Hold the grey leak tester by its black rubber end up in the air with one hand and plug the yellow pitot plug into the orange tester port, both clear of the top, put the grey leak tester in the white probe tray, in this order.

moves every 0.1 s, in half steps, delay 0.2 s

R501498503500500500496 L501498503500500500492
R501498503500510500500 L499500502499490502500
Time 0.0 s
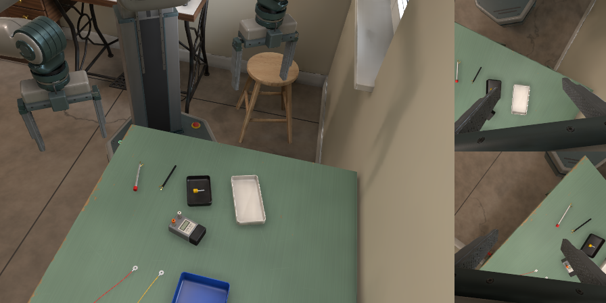C547 R421670409500600500593500537128e349620452 L531656457500600500593500538128e582598525

R504498502498526499496 L496502498499476502487
R509500499499550497500 L493506495499454506500
R516504498499570497496 L489512491501432509493
R524506495500586496500 L485520485502418510500
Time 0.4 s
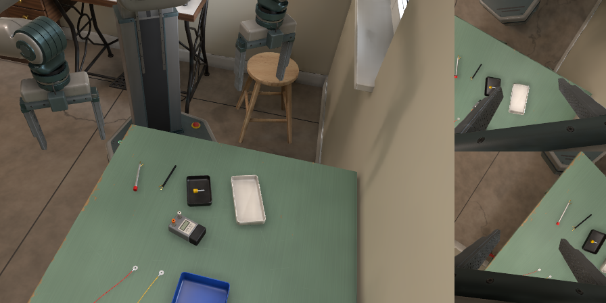C547 R421670409501600500597499523120e349620452 L531657457499600500587501550113e582599525

R532508492500592496496 L480526481502412510492
R537512490500592496500 L476532475504412510500
R542514488501592494496 L475538472504412510493
R547516485501592494500 L472542469506412511500e483520480
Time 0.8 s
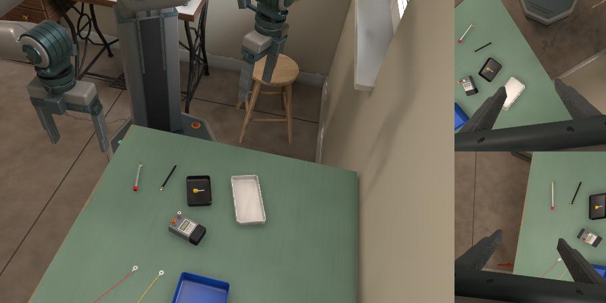C547 R426672408502600499595497468112e353622450 L527661453493600499549504587098e581602523

R552518485501592494496 L470542468506412511492
R553520483501592494500 L470544468508414512500
R555520484501592494497 L470544468510414513492
R555520482503592493500 L470544468512414514500
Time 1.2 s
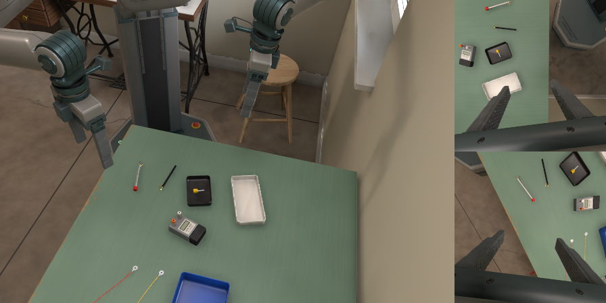C547 R434675405505600498567495426104e358624449 L523668447487599498502502600083e579604520

R555520484503592493496 L468544467512412512493
R555520484504594491500 L470544468514412513500
R555522484504594491496 L469544470516414513492
R553522483504592491500 L469546470516414513500
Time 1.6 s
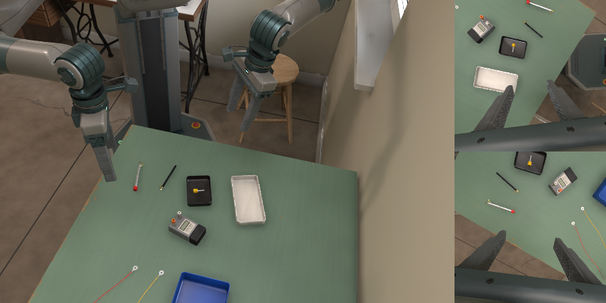C547 R445680401507600497506496400097e368628446 L516678440480598497443491582068e574611515

R555522484506592492496 L469546470519414512493
R553522483506592492500 L469546470521414513500
R553524483506592492496 L469544470521416513500
R553524483506592492500 L476536479515434511500
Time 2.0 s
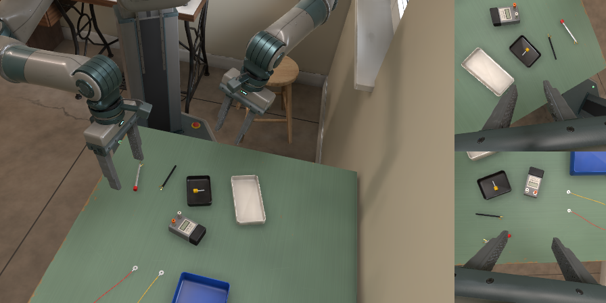C547 R454684398510599496456500410089e375631446 L512686435474597497413478545053e571616513

R553524483507592490496 L488518488508464506500
R552524485507592490500 L496504498
R552526485507592490496
R552526485509592489500
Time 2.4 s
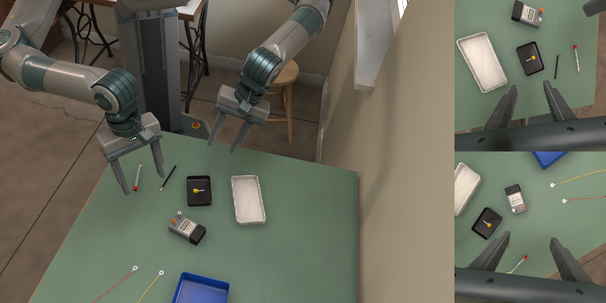C547 R464689394512599494414507450081e384635445 L508691431470595495405471509053e567620510

R551526482509590489496
R550528484509590489500
R549530486509592489497
R549530486512592488500
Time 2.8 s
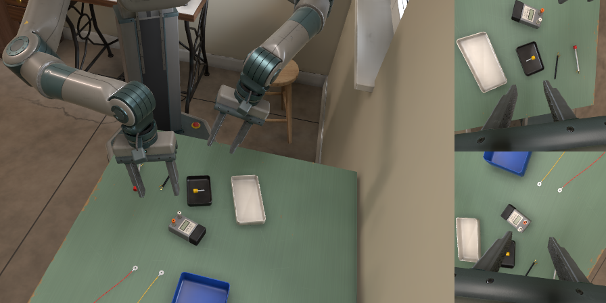C547 R473694391514599493401515506073e393638446 L508691431470595495405471510053e567620510

R547530485512592488496
R546532485512590488500
R546536485512590488500
R540538487513590486500
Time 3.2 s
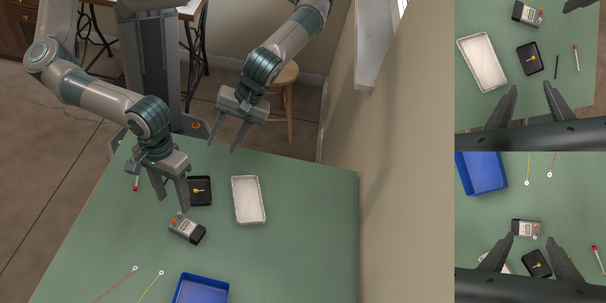C547 R482700388517598491422519560066e403642447 L508691431470595495405471510053e567620510

R537538490513590486500
R530534491514592487500
R525532493514590487500
R518528494515590485500
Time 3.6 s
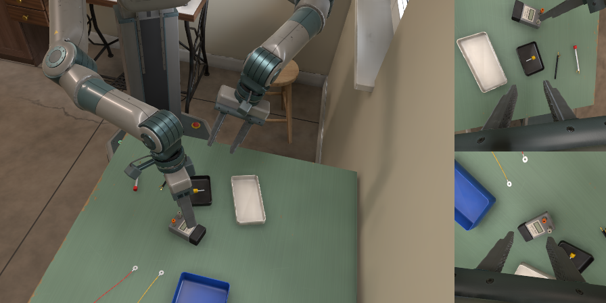C547 R490708385520598490476515596066e414646450 L508691431470595495405471510053e567620510

R510524496515590485500
R507516499514580487500
R504510502513564490500
R501506503508542492500
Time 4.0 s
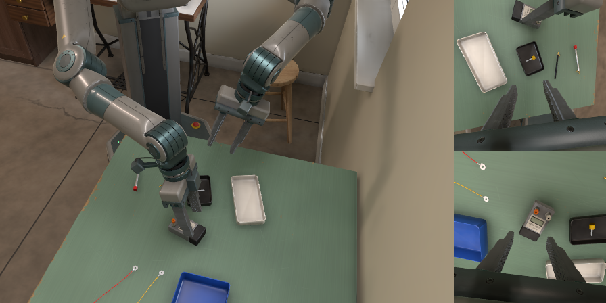C547 R493713384522597488526506596066e417648452 L508691431470595495405471510053e567620510

R499500502504522495500
hold
hold
hold
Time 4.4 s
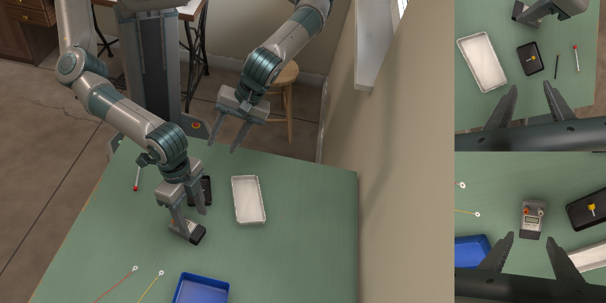C547 R494714383523597487549500587066e418650453 L508691431470595495405471510053e567620510

hold
hold
R498496506 L498496504
R497494507
L498496504
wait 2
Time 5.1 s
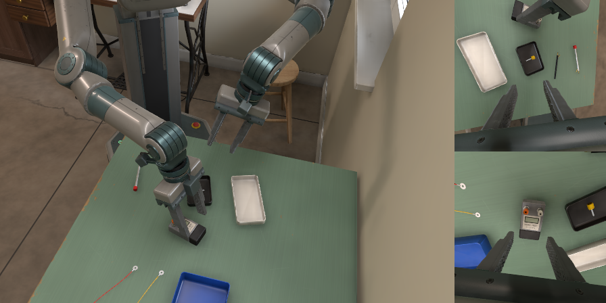C547 R493714384523597487550500587066e417651453 L508691431470595495405471510053e567620510

hold
R504512500500498500500
R509528495500496500500
R511540494
R513542495497498501500
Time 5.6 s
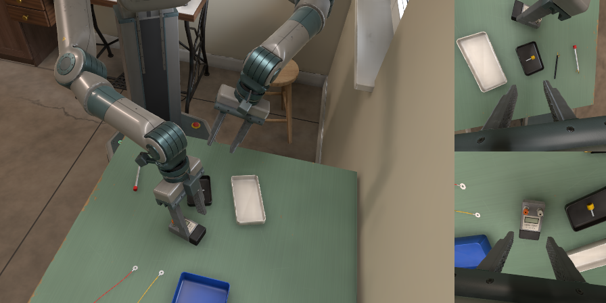C547 R493714384523597488549500587066e418651453 L508691431470595495405471510053e567620510

R510534498
R504522500
R500510500
R499502502500500500500
